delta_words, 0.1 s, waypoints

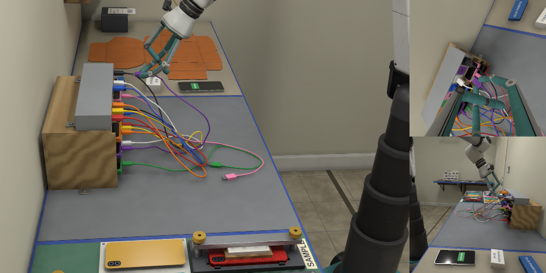R -138 556 1281, -57 82 -4, 82 57 6, 39, tips 0 53 154, 12 2 199, -12 2 198. Base. Camera 1596, 3 50 86, 100 -5 0

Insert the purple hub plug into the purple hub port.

R left 32 down 9 near 6 ccw 2 close 15t500500500i482499493m518499494 B501500500
